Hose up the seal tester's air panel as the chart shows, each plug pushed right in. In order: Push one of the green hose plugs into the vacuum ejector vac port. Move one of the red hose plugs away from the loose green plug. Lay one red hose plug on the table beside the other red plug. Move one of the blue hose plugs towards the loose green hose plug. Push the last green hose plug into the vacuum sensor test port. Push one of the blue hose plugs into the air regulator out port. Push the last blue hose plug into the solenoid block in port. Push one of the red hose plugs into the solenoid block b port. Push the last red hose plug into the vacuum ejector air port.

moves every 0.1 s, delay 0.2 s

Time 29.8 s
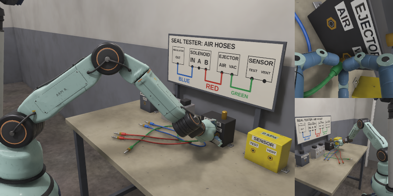C518 R574617483561549562579453459015t500482632i507504626m482509632e471529445

R498500499500501500500i506504504
R495501497500503501500i504503503m501500500
R492501495500506503500
R489502493499508504500
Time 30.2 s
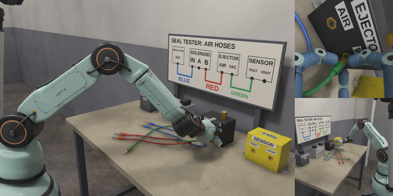C518 R574617482562549562578453459021t500481632i514508631m483509632e471528445

R490502493499508503500
R491502494499507503500
R494501496499505502500
hold
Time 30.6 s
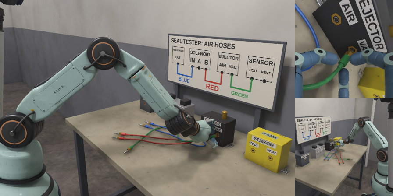C518 R570617480565552556576456452023t500481632i516509632m483509632e467524446

hold
hold
Rt500505500i496498500m504498500
hold
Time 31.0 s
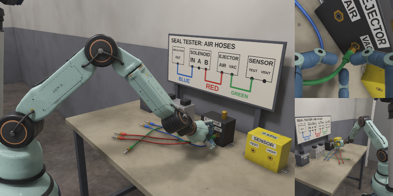C518 R568618478567554551574457448023t500481632i516510632m483509632e466522447

Rt500505500i496498500m504498500
Rt500504500i496498500m504498500
Rt500504500i496498500m504498500
Rt500504500i496498500m504498500
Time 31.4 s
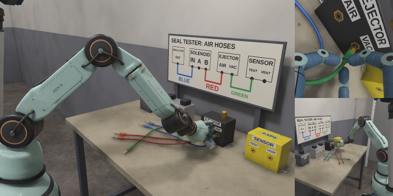C518 R568618478567554551574457448014t500485632i513508632m487508632e466522447

Rt500504500i496497500m505497500
Rt500504500i496497500
R502500502t500505500i496497500m503498499
R505500504t500500499i496498500m501499498
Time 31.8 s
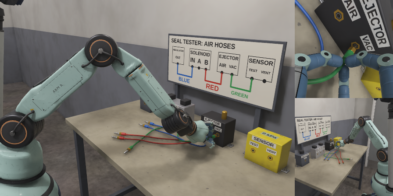C518 R568618478567554551574457448006t500489633i509505632m490506633e466522447

R508500506t500502498i498499499m504497497
R510501508t500505497i496498497m508496495
R511502509
R511502510m509498497
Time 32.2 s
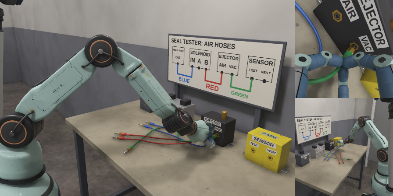C518 R569618478567554551574457448004t500490633i505503632m488504633e466523447

R510501510
R508501508
Ri496498498m510497497
Rt500506497i495497497m510497496
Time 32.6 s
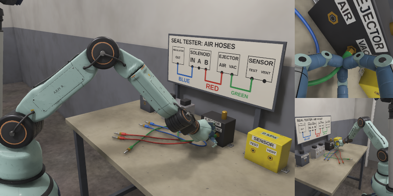C518 R572618480567554551574457448003t500490633i505503631m488504632e467524448

Rt500507496m511496495
R503501504i494496496m512496495
R500501502
R498501501t500508495i493496495m513495494
R498502501
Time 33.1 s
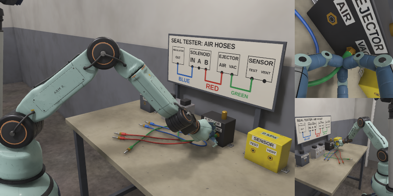C518 R572618480567554551574457448003t500490633i505503631m488504632e468525448

R498501501t500505496i496497497m510497496
R499501501
Rt500504497i497498498m508497497
hold
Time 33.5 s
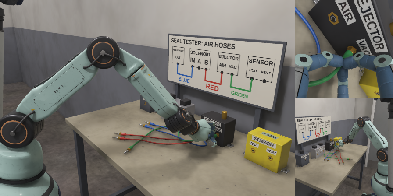C518 R571618480567554551574457448002t500491633i505503631m489504633e467524448

hold
hold
hold
Rt500503497i498498498m508498496
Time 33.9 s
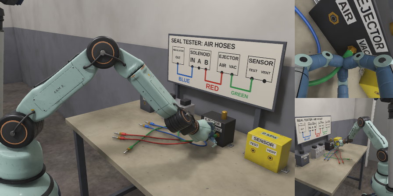C518 R571618480567554551574457448002t500491634i505503631m489504633e467524448

Rt500498498i503501500m503501498
Rt500490500i510506501m496505499
Rt500488500i514507502m493506500
Rt500490500i511506501m492506500
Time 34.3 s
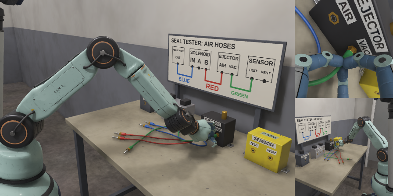C518 R571618480567554551574457448003t500490633i505503631m488505633e467524448

Rm494503500
Rm498501500
hold
hold
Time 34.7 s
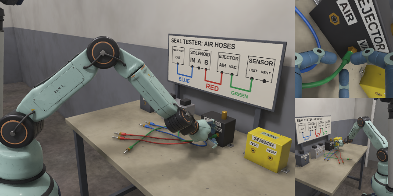C518 R571618480567554551574457448025t500479633i517510633m482511632e467524448

hold
R497498497
R493496494
R487493491
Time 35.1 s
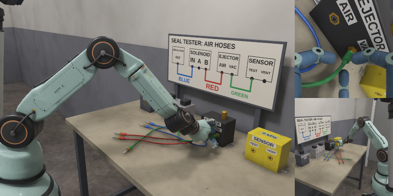C518 R571618480567554551574457448028t500478633i519511632m481511632e467524448

R483490488500499501500t500497500i503502500m497502500
R481489490500495501500
R478489494500491501500t500495500i505503500m496503500
R477489499499487501500t500492500i507504500m493504500
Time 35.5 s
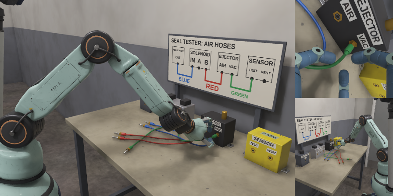C518 R565614476566554552575458449031t500476633i520511632m480512632e464520446

R476488503499483501500t500495500i505503500m496502500
R475489505499482501500t500493505i510506508m490505508
R476489506499481501500t500494505i506504506m494504506
R476490507499481502500t500488512i511506512m489506512
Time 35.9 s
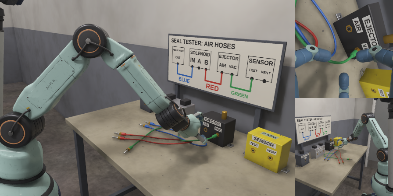C518 R554609476553555564584458466045t500469633i526515633m474515633e459515443

R475490507499481502500t500495506i504502504m496502504
R475492507500480501500t500493507i507503506m493504506
R474495507500480501500t500496503
R474499507500480501500i503502503
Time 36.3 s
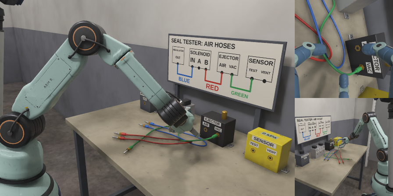C518 R543605479533557575591459492067t500459644i536521644m464521643e457513441

R474500508500480500500
R475500508500481500500t500498500
R474500508500481500500t500499500
R473500508500481501500
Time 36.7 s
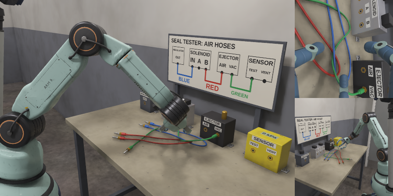C518 R530604483510558581589459518076t500455646i540523647m460523646e458513441

R474500508500481501500
R474500509501480500500
R473500509501480501500
R474500508500481501500
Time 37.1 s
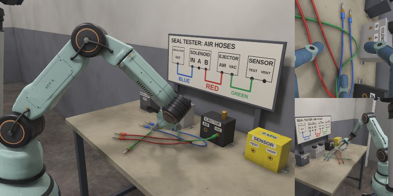C518 R518604486487558581581459543076t500454647i540523647m460523646e459514442

R474500508500481500500
R474501508499482500500
R474502509499482499500
R475503509498481498500
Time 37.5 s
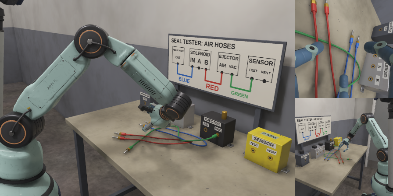C518 R505604489464558574565459564076t500454647i540523647m460523646e459515445

R475505508496482497500
R476506508495482496500
R476507508495482495500
R476507508495483495500
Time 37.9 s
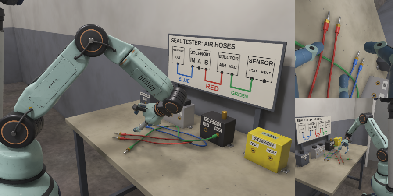C518 R494606493448562559544460581076t500454647i540523647m460523646e458515450

R477507508495483495500
R480508508496482496500
R485510506497483496500
R491512504498483497500
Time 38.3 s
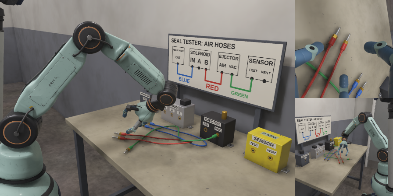C518 R483610495440570539517464592076t500454647i540523647m460523646e454513456

R496512502498484498500
R499510501499488498500
R500506501500492499500
R500503500
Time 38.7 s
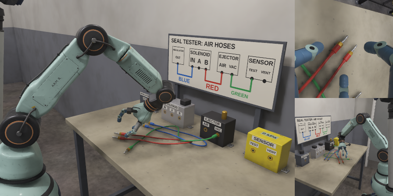C518 R479614496436574523495467594076t500454647i540523647m460523646e455515461

hold
hold
hold
R495501499499500498500
R489502497499499497500
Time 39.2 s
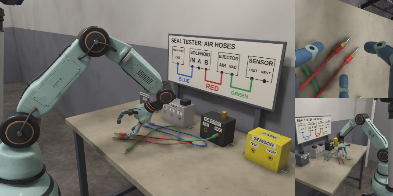C518 R479616497435574518488467593076t500454647i540523647m460523646e456517462

R482504495499499495500
R479505495498500493500
R479506495498500494500
R484508496499499495500
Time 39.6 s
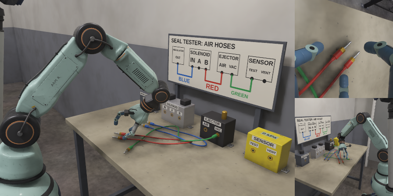C518 R475617495439577517486468594076t500454647i540523647m460523646e452513462

R491510498
R497510499499500499500
R499508499
R500506500t500505496i496497496m504498497
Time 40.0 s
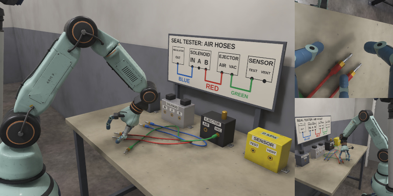C518 R468621494444582515483471594076t500454647i540523647m460523646e446509461

R500505500
R500506499t500507495i491495490m509495491
R500508499t500510493i489494489m511493489
R501509499t500513490i490495491m510494490
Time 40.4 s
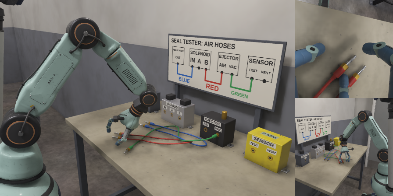C518 R468624493445582514483472594071t500457644i537521645m462522645e447510462

R502509499i491495495m509495494
R503508499i492495498m508495498
R502505499i495497500m505497500
R501503499t500502500i496497500m504497500
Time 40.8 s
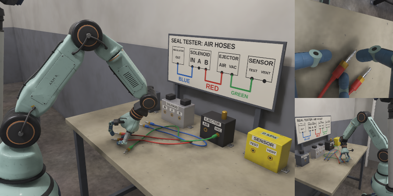C518 R468627493445582514483472594044t500470635i526515634m474515634e450512463

Rt500504501m503498500
Rt500502500i499499499m501499499
Rt500504499i497498498m503498498
Rt500505498i494497496m506497496
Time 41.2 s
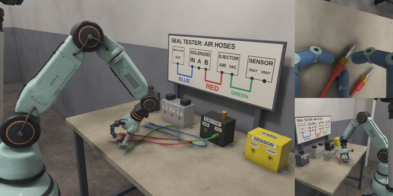C518 R469629492445582514483473595029t500475632i519510633m481511633e450512463

Rt500505498i493496496m506496496
Rt500504499m505497498
Rt500499502i504503503m496502503
Rt500497503m495503504
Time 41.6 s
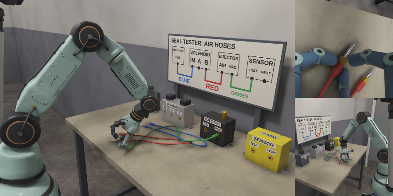C518 R469629492445582514483473595018t500481630i514508629m486508629e450513463

Rt500497503
Rt500497503m497502502
R500501500m497501502
hold
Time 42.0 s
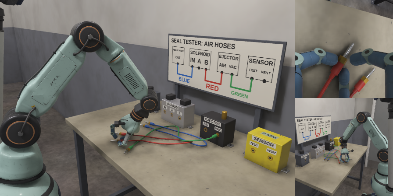C518 R469629493445582514483472595023t500480632i517510632m484510631e450513463

Rm497500501
hold
Rt500496501i502501500m496501501
R500501499501499500500t500495501m495501501
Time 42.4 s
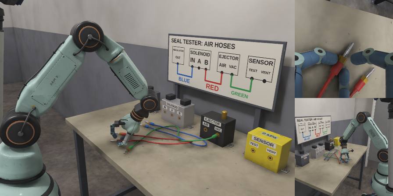C518 R469629493445582514483472595024t500480633i518510632m483510633e450513463

R500501498501497500500t500495501
R501502497500496501500t500496501m496501501
R501502497500496501500
R501502498500497500500
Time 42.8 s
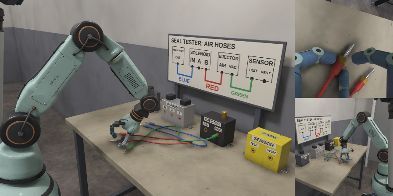C518 R469629492445582513480472594030t500477633i519511632m480512633e450512463

Rt500501500i498499500m500498500
Rt500505500i496498500m504496500
Rt500506500
R500501500i496497500m504497500
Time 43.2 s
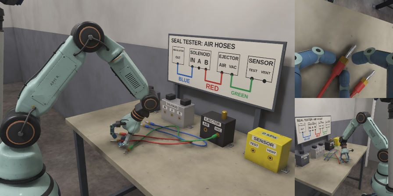C518 R469629491444582511477472593029t500478633i519511632m480513633e451513463

R500499500t500504500i496497500m504497500
R500495500t500503500i496497500m504497500
R500490500t500504500i496498500m505497500
R500486500t500504499i496498500m505497499
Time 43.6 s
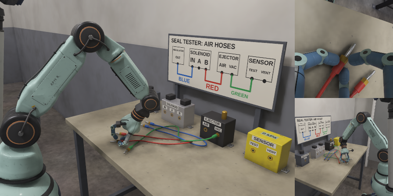C518 R469629491444582511477472593017t500484633i514508632m485509633e451513463

R500483500t500499499i496498500m500500499
R500485500i498499500
R500489500t500504498i498499499m504497497
R500493500t500506497i496498496m507495496
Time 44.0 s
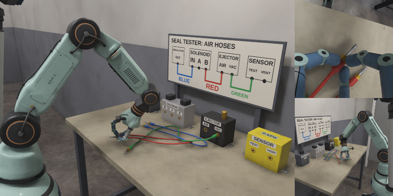C518 R469622491444582511477472593012t500484633i510506633m487508633e448510462

Rt500507497i494497495m509495495
Rt500504501i497498501m503498501
Rm502499503
Rt500503502i498499502m502499502
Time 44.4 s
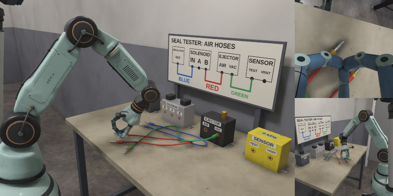C518 R469620491444582511477472593001t500490630i507503630m492504630e446509461

Rt500505500i497498500m504498500
Rt500501499i498499499m502499499
R501500500500499501500t500496502i503502502m497502502
R502500500t500481509i516509509m484509509
R504499499501499502500t500472512i527516511m474515511
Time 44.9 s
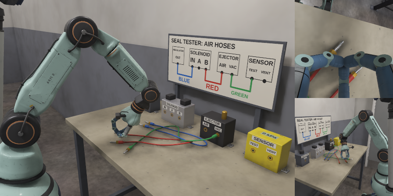C518 R469620491444582511477472593000t500492634i506504634m493504634e446509461

R506498497501498503500t500469510i529517510m471517510
R507497497501497504500t500479504
R508497497501497504500
R508497497501498504500
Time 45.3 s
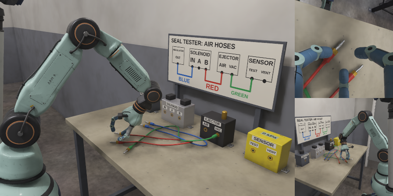C518 R470619491442581511476470593042t500470644i525514643m475514643e448510461

R508498496500498504500i502501500
R508498496500498504500t500499500
R509497496501498503500
R509497497501498502500
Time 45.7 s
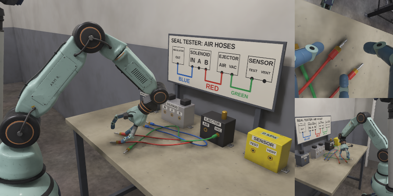C518 R474618489436576509474468591075t500454646i539523646m460523647e452514462

R507497497
R504498498
hold
hold
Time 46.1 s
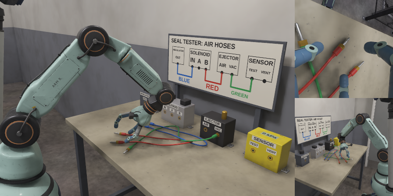C518 R478616488433574508473466590076t500454646i540523646m460523647e455516461

R498502501500500499500t500502500i498499500m502499500
R495505501499500498500t500509494i490494489m510494489
R491509501499500496500t500512488m510494488
R488512502499500495500t500512487i490494488m510494488
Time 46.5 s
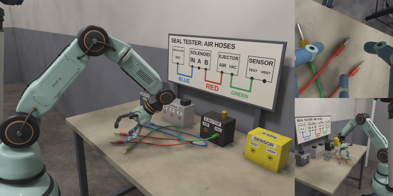C518 R478617488434575508473467590074t500455646i539522646m461523646e455516461

R487513503499500494500t500510492i491495494m509495494
R488513503499500494500i491495497m510494497
R490513502500500496500i495497499m506497499
R492513501500500498500t500503500i495497500m505497500
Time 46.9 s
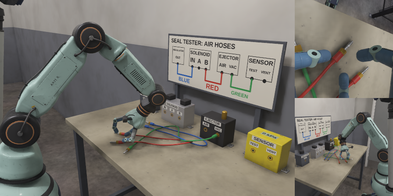C518 R473622489440580507470470591042t500471633i525514633m475514633e452513462

R495512500500500499500t500505500i496498500m503498500
R497510500t500507500
R498508500t500503499i498499499m502499499
R499505500t500503500i499499500m501500500
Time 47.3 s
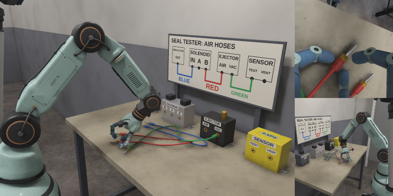C518 R470628489442582507469471591029t500476633i519511633m481511633e451513463

R499505501t500500499i497498499m503499499
R499504501t500502499i495497497m505497497
Rt500504498i493496496m506495496
Rt500503500i496498498m504497498
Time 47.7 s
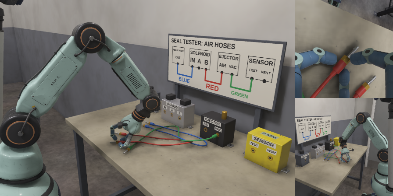C518 R469629489443582506469472591024t500479631i516510632m484510632e451514463

Rt500499503i504502503m496502503
Rt500497503
Rt500497503m494503503
Rt500497503
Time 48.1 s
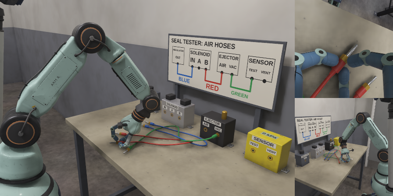C518 R469629489443582506469472591018t500482631i514508631m486508631e451514464

Rt500497502i501501500m495502502
Rt500497502m495502502
Rt500504501i496498500m501498502
Rt500505501m503498501
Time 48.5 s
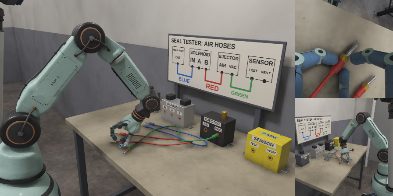C518 R469629489443582506469472591023t500481632i517510633m483510632e451514463

Rt500505500i496497500m504497500
R499502500t500505500i495497500m504496500
R499500500t500500499i498499500m502498500
R500495500t500501498i497498497m502498498
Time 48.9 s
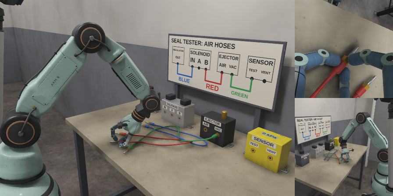C518 R469629489443582506469472591016t500485633i514508633m486509633e451514463

R500490500t500503497i495497495m505496495
R500485500m505497496
R500483500m504497497
R500486500i497498498
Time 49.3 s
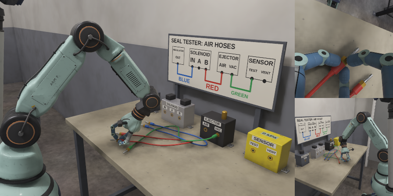C518 R469626489443582507469471591013t500486632i512507632m487508632e450513463

R500489500
R500494500
hold
hold
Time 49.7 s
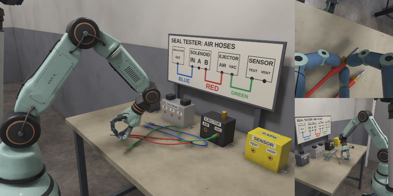C518 R469621489443582507469471591013t500486632i512507632m487508632e447510462

R502497498500502500500
R504493495500503501500t500504498i496498498m505497497
R508488490501505504500t500504497
R514485485501507507500i496497497
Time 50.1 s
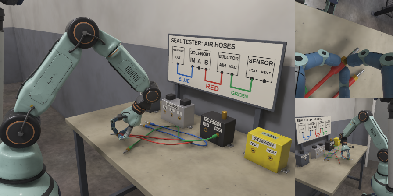C518 R470619488443582508471471591013t500486632i512507632m487508632e447509461

R518485480502508511500m505496496
R521487476503508513500t500505497i495496496
R524490472503508512500i494496496m507495495
R526492468503509510500t500506496i493496495
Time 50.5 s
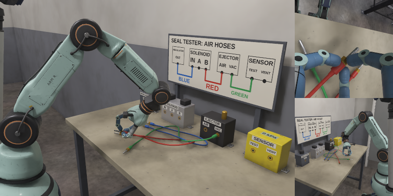C518 R476613481434573516485466593013t500486632i512507632m487508632e451511457

R528495465502510506500
R531499462500510502500
R532501461499510500500i494496496
R531503462499510498500
